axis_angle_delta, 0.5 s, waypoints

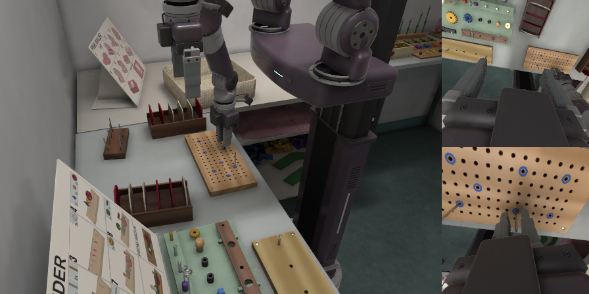R 246 -84 57, 0 0 -100, 33 -94 0, 22. L 429 196 420, 0 0 -100, 0 -100 0, 94. Base. Camera 573 836 718, -27 -77 -58, -95 32 1

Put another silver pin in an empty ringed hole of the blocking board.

right position: 0.3 -0.1 4.2; rotation: 0.86 -0.50 -0.10 0.2
left position: 0.0 0.0 0.0
base: 0.0 0.0 0.0
